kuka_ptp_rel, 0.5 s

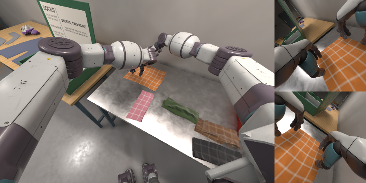R joints 89 41 -82 57 107 -49 -47, 890 -298 80, 0 1 -100, 63 78 1, 50, tips 21 23 153, 30 93 154, 6 93 155. L joints 102 -2 -110 72 55 -86 120, 768 -171 79, 1 1 -100, -80 -60 -2, 50, tips 21 -23 153, 30 -93 154, 6 -94 155. Torso joints 512. Base. Head -14 54. Camera 163 -18 673, 56 -14 -81, -25 -97 0

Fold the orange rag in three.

R: PTP_REL {A1 -2.41, A2 -4.68, A3 1.60, A4 -7.58, A5 1.35, A6 0.01, A7 -5.54}
R: GRIP(49.7)
L: PTP_REL {A1 -4.53, A2 0.39, A3 1.68, A4 -3.23, A5 -4.63, A6 1.11, A7 -1.83}
L: GRIP(49.4)
